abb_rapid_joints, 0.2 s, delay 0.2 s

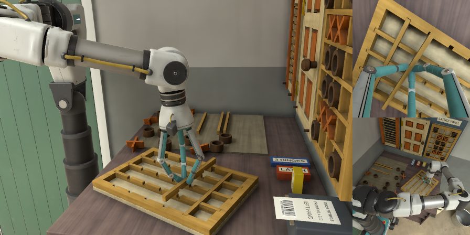R joints 91 74 -106 91 -91 70 45, 503 -432 57, 8 2 -100, -88 46 -7, 5, tips 0 -13 199, 5 5 198, -6 5 198. Torso joints 440. Base. Camera 600 -1120 458, -15 93 -32, 99 14 -4
MoveAbsJ [91.3,74.2,-105.8,91.1,-90.8,70.1,44.7], vmax, fine, tool0;
g_MoveTo 5.0;
Set_thumb [0.0,-12.9,199.0];
Set_index [4.6,4.7,197.6];
Set_middle [-5.6,4.6,197.8];
Set_torso [439.6];
Set_base [0.0,0.0,0.0];

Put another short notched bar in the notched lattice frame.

MoveAbsJ [90.7,74.2,-105.9,90.9,-90.9,69.3,44.6], vmax, fine, tool0;
g_MoveTo 0.0;
Set_thumb [0.0,-2.3,195.6];
Set_index [-3.4,-3.8,193.7];
Set_middle [1.7,-3.0,194.3];
Set_base [0.1,0.1,0.0];
